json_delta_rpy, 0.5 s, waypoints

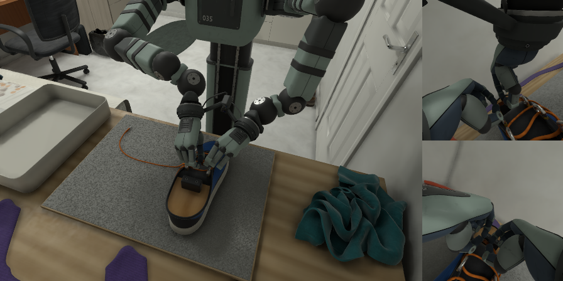R 592 98 124, 25 34 -91, 97 -4 25, 0, tips 15 31 90, 16 44 92, 6 37 58, -8 35 51. L 593 118 132, 50 -44 -75, -81 7 -58, 0, tips 14 -30 91, 16 -43 92, 5 -36 58, -8 -35 51. Base. Camera 939 224 582, -68 -19 -71, -30 95 3

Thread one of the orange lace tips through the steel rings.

{"right": {"position": {"x": 0.0, "y": 0.0, "z": -0.1}, "thumb": {"thumb_x": 0.4, "thumb_y": 3.2, "thumb_z": -1.1}, "index": {"index_x": 0.3, "index_y": -3.1, "index_z": -1.6}, "middle": {"middle_x": 0.0, "middle_y": 0.0, "middle_z": -0.1}, "ring": {"ring_x": 0.0, "ring_y": 0.3, "ring_z": -0.3}}, "left": {"position": {"x": -0.1, "y": -0.2, "z": -0.3}, "grip": 0.11, "thumb": {"thumb_x": 0.0, "thumb_y": 7.0, "thumb_z": 0.0}, "index": {"index_x": -1.1, "index_y": -10.7, "index_z": -0.1}, "middle": {"middle_x": 0.0, "middle_y": 0.0, "middle_z": 2.0}, "ring": {"ring_x": 0.0, "ring_y": 1.0, "ring_z": 3.0}}, "base": {"forward": 0.1, "left": 0.0, "turn_left": 0.0}}
